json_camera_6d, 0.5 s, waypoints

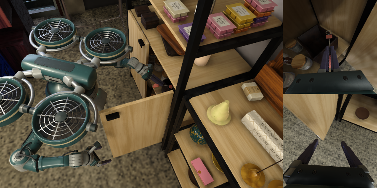R -200 326 1079, 37 17 91, 63 67 -38, 80. L 128 -66 1282, 77 53 35, -33 81 -49, 4. Camera 1203, 1 -58 -82
{"right": {"position": [-0.200, 0.326, 1.079], "rotation": [0.681, -0.719, -0.136, 0.634, 0.673, -0.381], "gripper": 0.080}, "left": {"position": [0.128, -0.066, 1.282], "rotation": [0.545, -0.262, -0.796, -0.328, 0.807, -0.490], "gripper": 0.004}}

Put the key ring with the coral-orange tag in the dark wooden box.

{"right": {"position": [-0.200, 0.326, 1.079], "rotation": [0.682, -0.719, -0.136, 0.634, 0.673, -0.380], "gripper": 0.080}, "left": {"position": [0.198, -0.089, 1.293], "rotation": [0.261, -0.144, -0.955, -0.353, 0.906, -0.233], "gripper": 0.000}}
